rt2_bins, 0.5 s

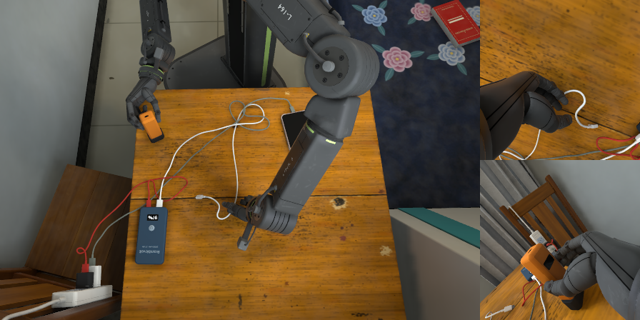R 355 255 731, 12 97 -20, 99 -12 3, 31, tips 13 15 105, 20 59 106, 6 58 106, -8 34 54, -18 33 49. L 290 543 697, 44 -75 -48, 37 -34 86, 15, tips 13 -26 104, 20 -53 105, 5 -53 105, -8 -34 55, -18 -32 50. Base. Camera 364 714 1551, -17 -29 -94, -85 53 0

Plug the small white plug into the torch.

0 128 128 128 128 128 128 205 128 128 128 128 128 128 128 128 128 128 128 128 128 128 128 124 134 131 128 128 128 209 128 128 128 128 128 128 128 128 128 128 128 128 128 128 128 128 128 128
